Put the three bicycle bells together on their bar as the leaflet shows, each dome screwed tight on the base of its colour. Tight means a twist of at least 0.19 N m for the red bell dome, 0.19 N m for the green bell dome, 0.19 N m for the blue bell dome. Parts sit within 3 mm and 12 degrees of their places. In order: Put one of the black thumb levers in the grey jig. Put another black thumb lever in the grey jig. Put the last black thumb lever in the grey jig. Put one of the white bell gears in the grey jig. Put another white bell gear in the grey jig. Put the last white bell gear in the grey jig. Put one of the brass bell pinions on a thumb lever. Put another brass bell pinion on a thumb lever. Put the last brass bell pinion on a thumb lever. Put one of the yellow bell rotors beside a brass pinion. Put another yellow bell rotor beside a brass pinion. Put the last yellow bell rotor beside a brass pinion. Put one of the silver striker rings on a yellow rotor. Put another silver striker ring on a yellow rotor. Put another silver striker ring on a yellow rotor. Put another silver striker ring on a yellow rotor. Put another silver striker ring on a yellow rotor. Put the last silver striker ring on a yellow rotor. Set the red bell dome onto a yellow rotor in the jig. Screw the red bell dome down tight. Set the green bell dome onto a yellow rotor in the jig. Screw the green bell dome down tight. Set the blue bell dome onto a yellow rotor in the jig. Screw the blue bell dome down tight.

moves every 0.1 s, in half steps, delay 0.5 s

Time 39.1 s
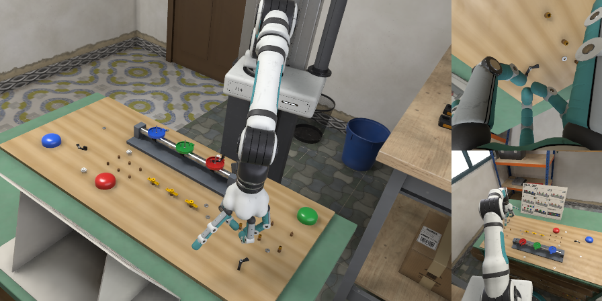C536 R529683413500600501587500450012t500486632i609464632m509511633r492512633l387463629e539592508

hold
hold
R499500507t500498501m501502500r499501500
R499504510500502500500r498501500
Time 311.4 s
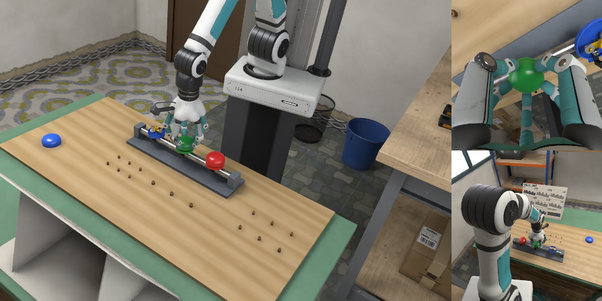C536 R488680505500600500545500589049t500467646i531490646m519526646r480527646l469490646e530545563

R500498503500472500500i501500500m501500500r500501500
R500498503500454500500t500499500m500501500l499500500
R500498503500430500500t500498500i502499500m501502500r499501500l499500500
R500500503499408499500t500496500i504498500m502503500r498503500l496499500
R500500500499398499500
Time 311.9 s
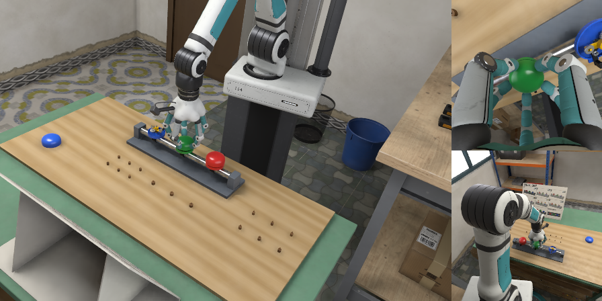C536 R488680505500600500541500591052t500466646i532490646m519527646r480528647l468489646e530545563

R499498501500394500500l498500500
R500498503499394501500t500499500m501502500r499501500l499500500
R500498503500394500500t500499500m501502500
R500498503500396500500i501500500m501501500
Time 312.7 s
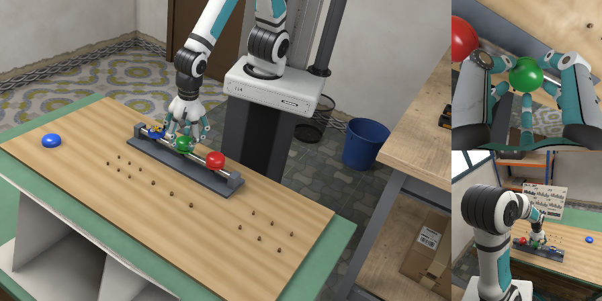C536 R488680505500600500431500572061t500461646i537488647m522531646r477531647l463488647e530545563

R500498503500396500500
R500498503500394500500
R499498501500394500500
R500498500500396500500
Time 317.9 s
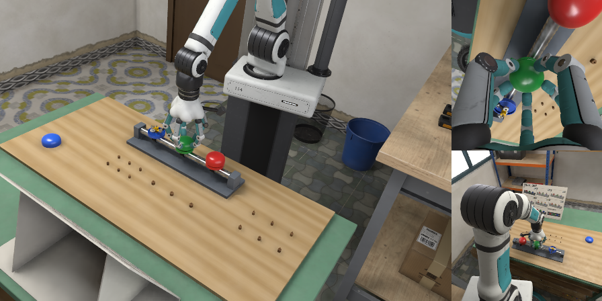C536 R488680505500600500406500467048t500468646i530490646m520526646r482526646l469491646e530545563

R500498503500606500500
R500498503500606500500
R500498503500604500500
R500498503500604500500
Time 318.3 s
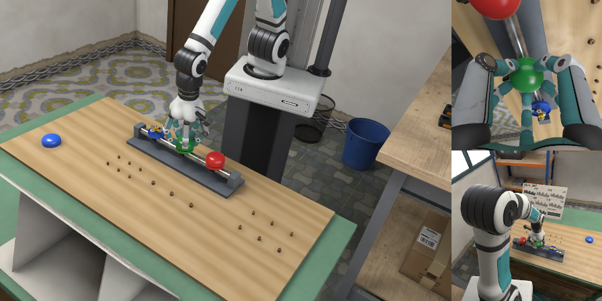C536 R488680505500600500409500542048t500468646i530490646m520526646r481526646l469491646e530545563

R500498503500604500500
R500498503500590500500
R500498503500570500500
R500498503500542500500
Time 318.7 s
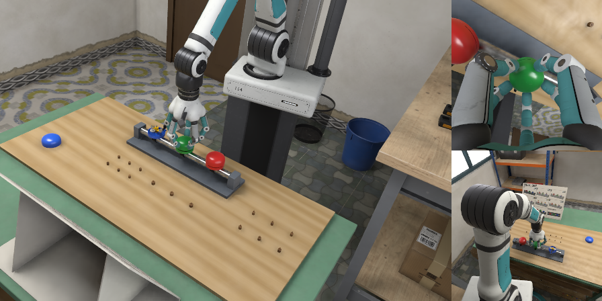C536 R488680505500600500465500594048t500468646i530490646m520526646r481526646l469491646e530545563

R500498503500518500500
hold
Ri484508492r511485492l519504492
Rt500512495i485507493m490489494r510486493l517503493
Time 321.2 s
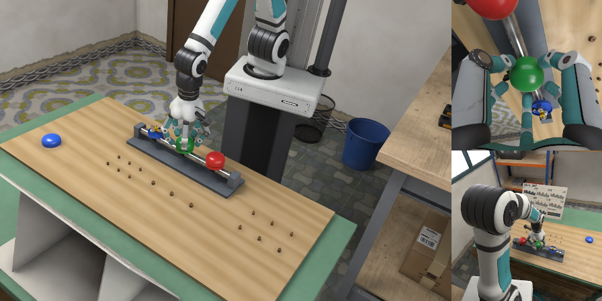C536 R488680505500600500400500509063t500460647i537488646m524531646r477532647l462488646e530545563

R500498503499394499500
R499498501499394499500
R500498500500396500500
R500500500499396501500
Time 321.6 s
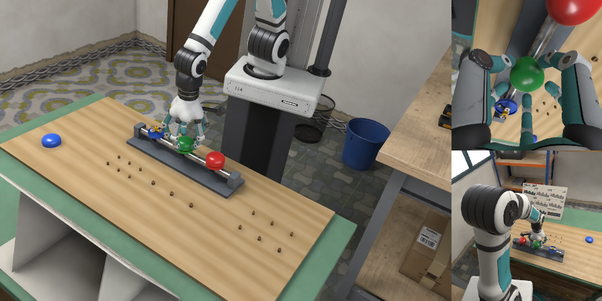C536 R488680505500600500423500436063t500460647i537488646m524531646r477532647l462488646e530545563

R500500503500394500500
R500498503500394500500
R499498501500394500500
R500498503500396500500
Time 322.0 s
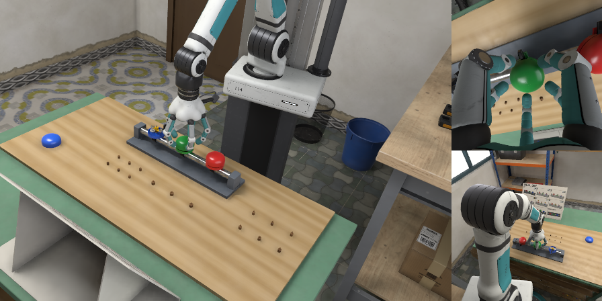C536 R488680505501600500491500400063t500460647i537488646m524531646r477532647l462488646e530545563

R500498503500396500500
R501498501499394501500
R500498500499394501500
R500498503500396500500
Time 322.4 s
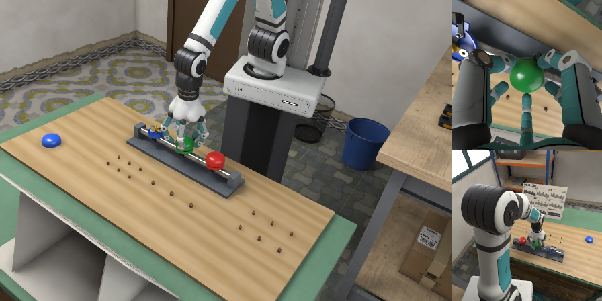C536 R488680505500600500563500423063t500460647i537488646m524531646r477532647l462488646e530545563

R500500503500396500500
R499500501500410500500
R499498501500432500500
R499498501500460500500
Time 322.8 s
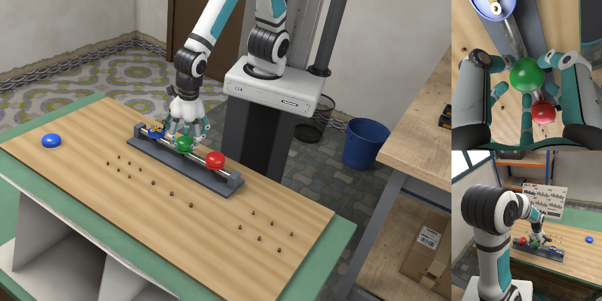C536 R488680505500600500599500490063t500460647i537488646m524531646r477532647l462488646e530545563

R500498503499484499500
hold
hold
R500498503500504500500r500499500
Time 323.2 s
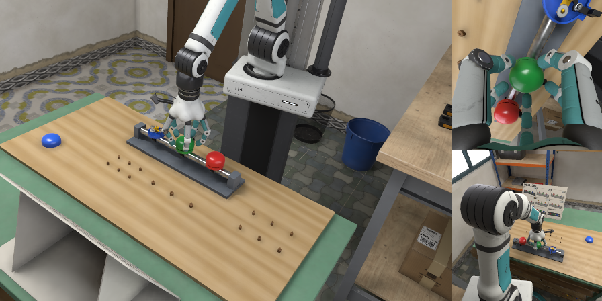C536 R488680505500600500583500556063t500460647i537488646m524531646r477532647l462488646e530545563

R500498503500510500500t500504500i497501500m498498500r502497500l504501500
R500500500500518500500t500505500i496501500m497497500r503496500
R500500500500528500500t500505500i496501500r503496500l504502500
R500498503500544500500t500505500i496501500m497497500r503496500l504502500
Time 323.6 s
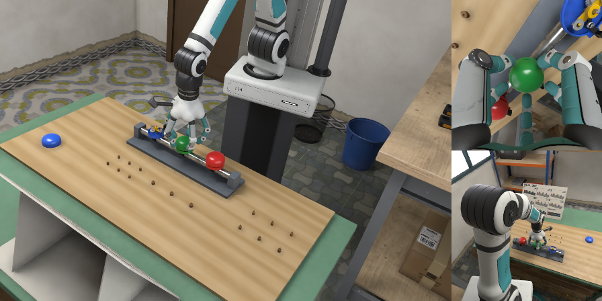C536 R488680505500600500575500566063t500460647i537488646m524531646r477532647l462488646e530545563

R500498503500564500500t500505500i496501500m498497500r503496500l504502500
R500498503500584500500i496502500m498497500r500499500l505501500
R499500501500596500500t500502499i498501499m499499500r501497499l503500499
R500500503500602500500t500507497i491503496m495493497r505490496l509502496
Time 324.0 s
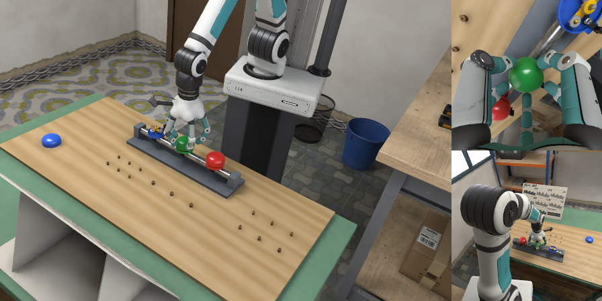C536 R488680505500600500581500558056t500464647i534489646m522529646r479529647l465488646e530545563

R501500501500604500500t500512495i484505493m491487493r510484492l515504493
R500500500500606500500t500513494i482506492m489485492r511483491l517505492
R499498501500606500500i483506493m490487493r510484492
R499498501500604500500l516505494
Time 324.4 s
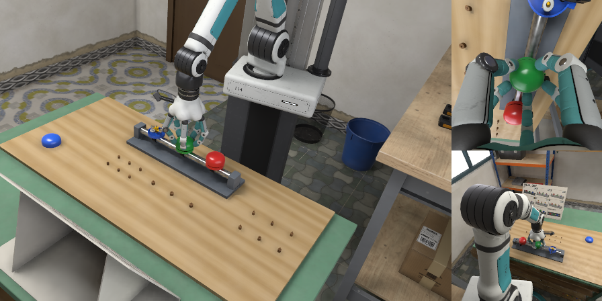C536 R488680505500600500599500510051t500467647i532489647m520527646r481528647l468490647e530545563

R499498501500604500500t500512495
R499498501500606500500
R499498501500606500500
R499498501500604500500
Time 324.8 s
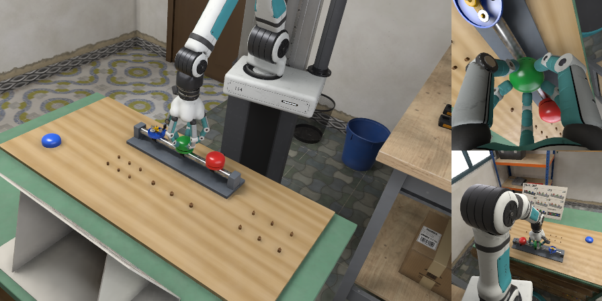C536 R488680505500600500578500438048t500469646i531490646m519526645r482527646l470490646e530545563

R499498501500604500500
R499498501500604500500
R499498501500604500500
R499498501499606501500
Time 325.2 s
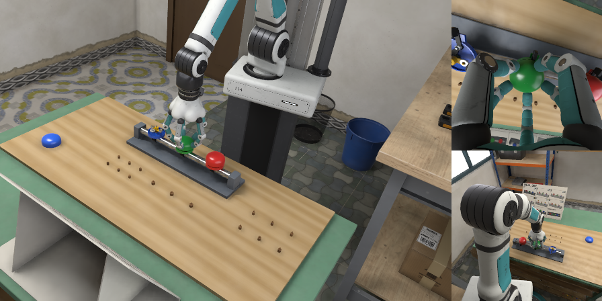C536 R488680505500600500512500401048t500469646i531490646m519526645r482527646l470490646e530545563

R499498501499606501500
R499498501500604500500r509484493l515506493
R499498501499604499500
R497498503500606500500
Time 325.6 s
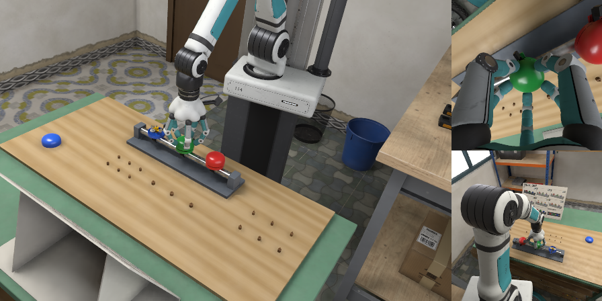C536 R488680505500600501440501420048t500469646i531490646m519526645r482527646l470490646e530545563

R497498503500606500500
R499498501500604500500
R499498501499604501500
R499498501500604500500
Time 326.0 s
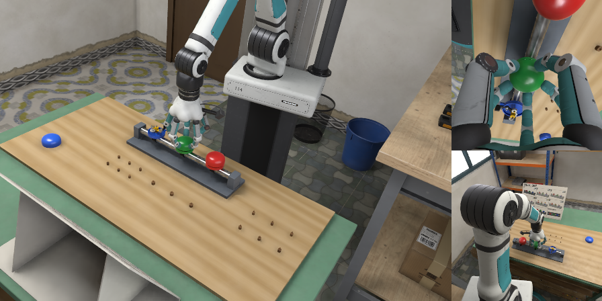C536 R488680505500600501401500485048t500469646i530490646m519526645r482527646l470490646e530545563

R500498503500604500500
R499498504500606500500
R500498503500606500500
R500498503500604500500
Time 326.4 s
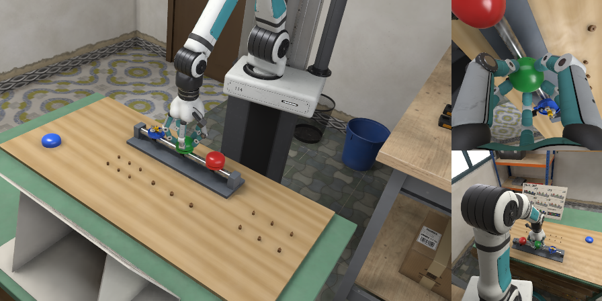C536 R488680505500600500419500559047t500469646i530490646m519526645r482527646l470490646e530545563

R500498503500590500500
R500498503500570500500
R500498503500542500500
hold
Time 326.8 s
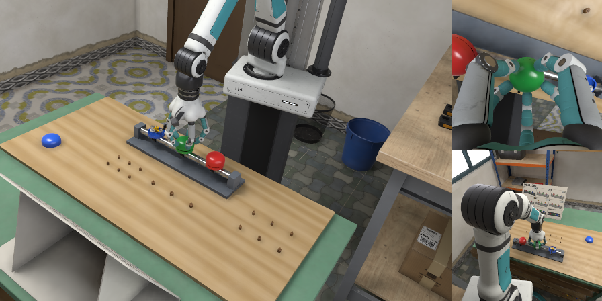C536 R488680505500600500484500599047t500469646i530490646m519526645r482527646l470490646e530545563

hold
Rt500511496i485506494m492488495r508485493l514506494
R500498503500496500500t500505499i493503498m496495498r504493498l506503498
R500498503500492500500t500499500i500499500m500501500r500500501l500500501
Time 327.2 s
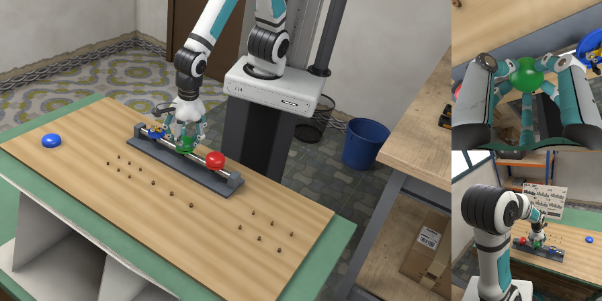C536 R488680505500600500542500591047t500469646i530490646m519526645r482527646l470490646e530545563

R500498503500486500500r500501500l499500500
R500500503500472500500i501500499m501500499
R499500501500456500500t500500499m501500499r500501499l499500499
R499500501500430500500t500498500i502500500m502501500r499502500l498500500
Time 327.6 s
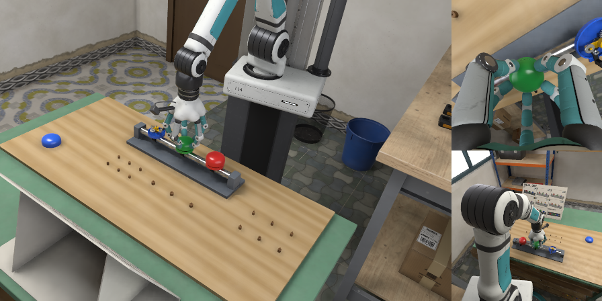C536 R488680505500600500544500590048t500468646i531490646m519526646r481527646l469490646e530545563

R500498503500406500500t500494500i505498501m504504501r497504500l495499500
R500498503500396500500m504506501r497504500l495499500
R500498503500396500500m502504501
R500498500500396500500r499501500l499500500
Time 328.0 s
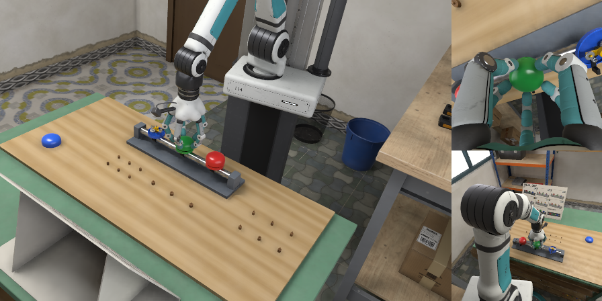C536 R488680505500600500525500597051t500467646i532489646m519527645r480528647l468489646e530545563

R500498500500394500500i501500500
R500500503499394499500
R500500503499394499500
R499498501500394500500
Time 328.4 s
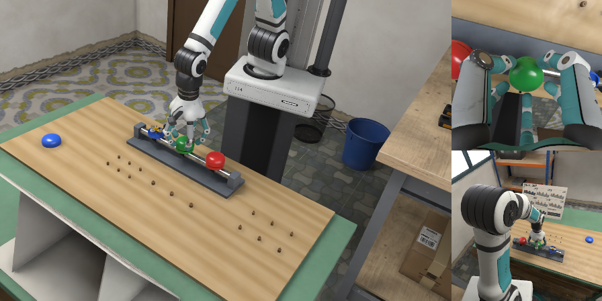C536 R488680505500600500455500589062t500461646i537488647m523532646r478532647l463488646e530545563

R499498501500394500500
R500498503500396500500
R500498503500396500500
R501498501500394500500
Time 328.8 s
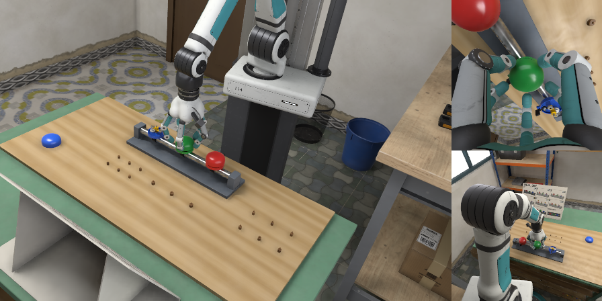C536 R488680505500600500405500531063t500461646i537488647m523532646r477532647l463488646e530545563

R500500500499394499500
R499500501499396499500
R499498501500396500500
R500498503500394500500
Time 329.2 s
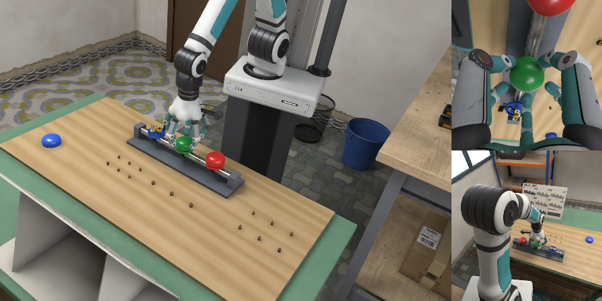C536 R488680505500600500411500455063t500461646i537488647m523532646r477532647l463488646e530545563

R500498503500394500500
R500498503500400500500
R501498501500418500500
R500498500500440500500
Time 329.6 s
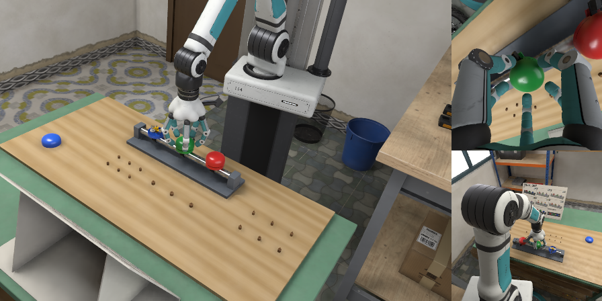C536 R488680505500600500468500405063t500461646i537488647m523532646r477532647l463488646e530545563

R499498501500468500500
hold
hold
hold
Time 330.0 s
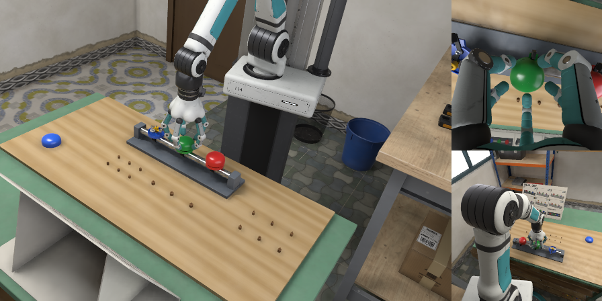C536 R488680505500600500538500407063t500461646i537488647m523532646r477532647l463488646e530545563

R501500501499504501500t500503500i496501500m498497500r502497500l503501500
R501500501499508501500t500504500i495502500m497496500r503496500l504501500
R500500503500518500500t500504500r503496500l504501500
R499500501500528500500t500504500i495502500m497496500r503496500l504501500
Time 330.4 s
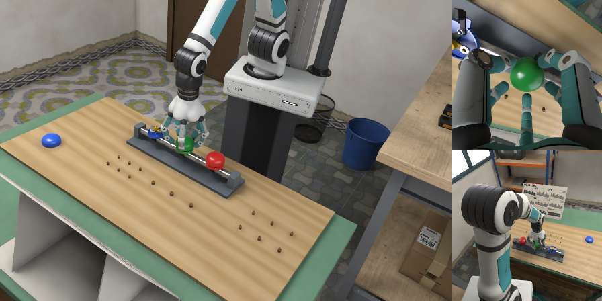C536 R488680505500600501551500414063t500461646i537488647m523532646r477532647l463488646e530545563

R499500501500544500500t500504500i496501500m497496500r502496500l504501500
R500500503500564500500t500504500i499500500m501500500l504501500
R500500503499584499500t500503499i493503498m496495498r503494498l506502498
R499500501499596499500t500507497i486505494m492489494r508489494l512504495
R499500501500602500500t500512495i481507491m488484492r511484491l518505492
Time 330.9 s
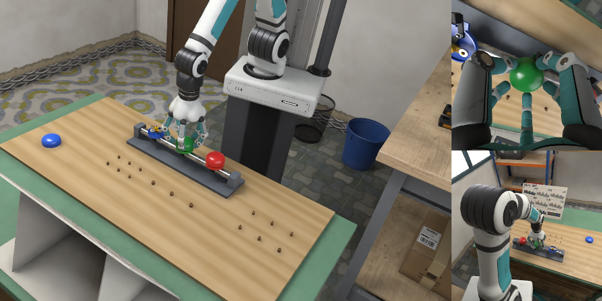C536 R488680505500600500542500409054t500465646i533489647m521529647r480528647l466489646e530545563

R499500501500606500500t500511495
R500498503500606500500r510485493
R500498503500604500500i483508492r510486493
R499498501500604500500m490486493
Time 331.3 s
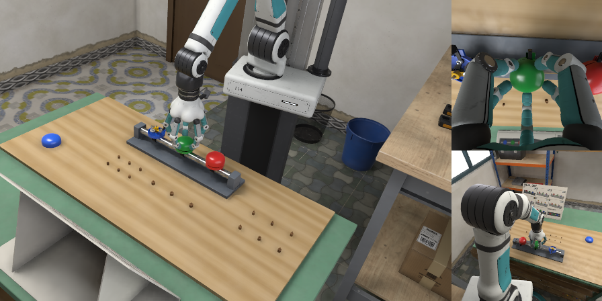C536 R488680505500600500492500400051t500467646i532489647m520528647r481527647l468490647e530545563

R499498501500606500500
R499498501500606500500
R499498501500600500500
R499498501500582500500
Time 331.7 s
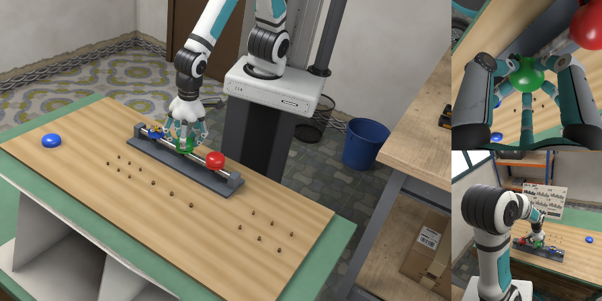C536 R488680505500600500424500435048t500468646i530489646m519526646r482526646l469490646e530545563

R499498501500562500500
R499498501500544500500
R499498501499530501500
R499498501499524501500
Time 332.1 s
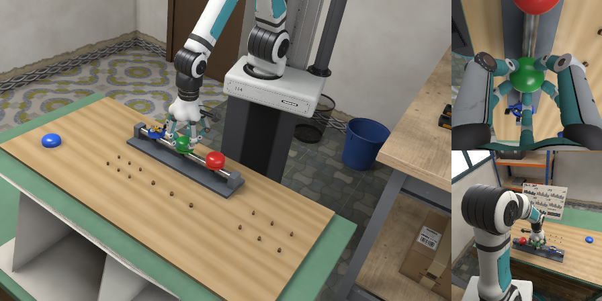C536 R488680505500600500400500506048t500468646i530489646m519526646r482526646l469490646e530545563

R499498501500522500500
R499498501500518500500
R499498501500512500500i484511492m488488494r508485493l517503493
R499498501500508500500
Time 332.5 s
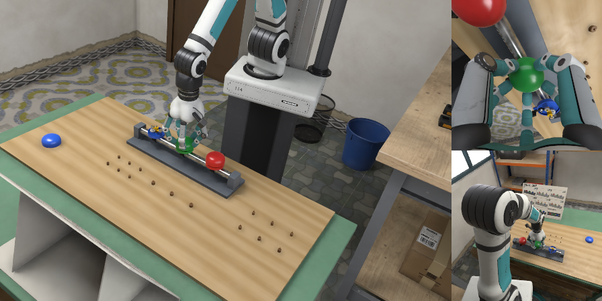C536 R488680505500600500411500547048t500468646i530488646m519526646r482526646l469490646e530545563

R499498501500508500500r507484493l518502493
R499498501500510500500
R499498501500510500500
R499498501500510500500
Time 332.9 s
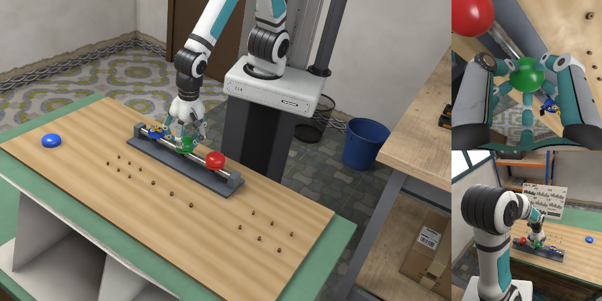C536 R488680505500600500419500558048t500468646i530488646m520525646r483527646l469491646e530545563

R499498501500510500500
R499498501500510500500i484512492m488488493l518501492
R499498501500510500500
R499498501500510500500
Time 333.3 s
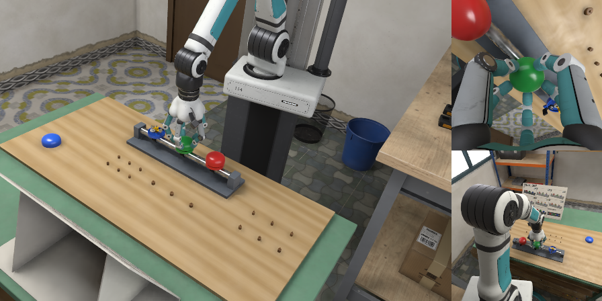C536 R488680505500600500422500563048t500468645i530488646m520526646r482526646l469491646e530545563

R499498501500510500500
R499498501500510500500
R499498501500508500500
R499498501500510500500i484513492m488489493r507484493
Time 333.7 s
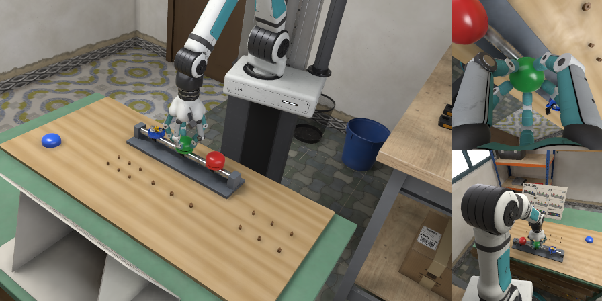C536 R488680505500600500426500567048t500468645i530488646m520526646r482526646l469490646e530545563

R499498501500510500500
R499498501500510500500
R499498501500498500500
hold
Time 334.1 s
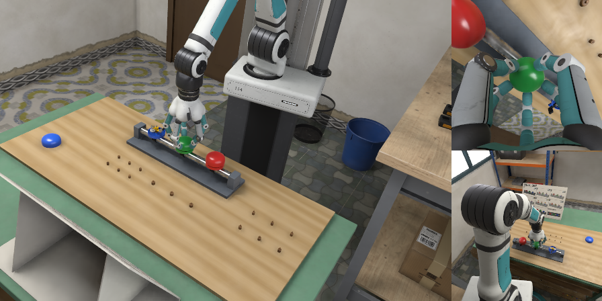C536 R488680505500600500430500571048t500468645i530488646m519526646r482526646l469490646e530545563

Ri485514492m487489493r506483492l517502493
hold
hold
R500490503t500506498i490507496m492492496r505488496l511502496
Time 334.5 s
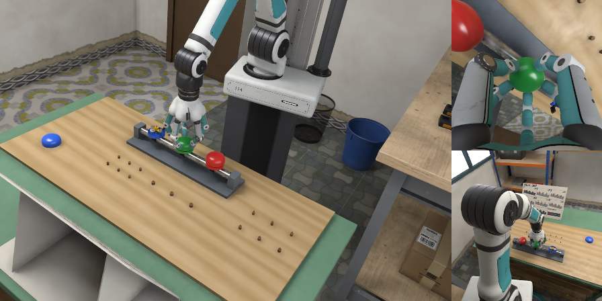C536 R488680505500600500433500574048t500469645i530488646m520526646r483527646l470490646e530545563

R497478503499502501500t500501499i498502499m498498499r501497499l503500499
R492462503499492501500t500499500i500499500m501500500r500501500l499501500
R480458504500480500500t500495501i504496501m505504501r498505501l496500501
R463466505500462500500t500492502i509496502m506507502r495508502l491499502
R449482505500444500500t500490501i511497501m507509501r493509501l489498501
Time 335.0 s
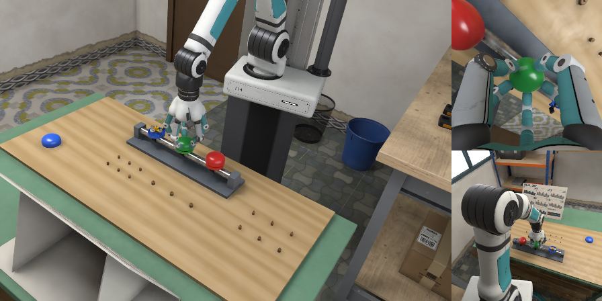C536 R488680505500600500431500572047t500469645i530490646m518526646r482526646l470488645e530545563

R436494504500428500500t500488501i512497500m507509501r493509500l488497501
R427498503500418500500t500492501r495507500
R421498506500412500500i505499500m503504500
R421500506501408501500
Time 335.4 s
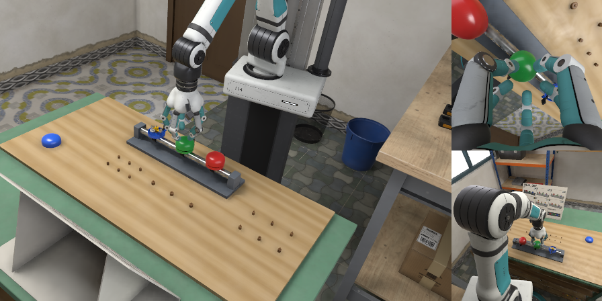C536 R484672505500600500421500561050t500467645i531489646m519527646r481527646l469489646e531544567

R421500506500408503500
R420498505499410501500
R418498507500408500500
R418498507500406500500
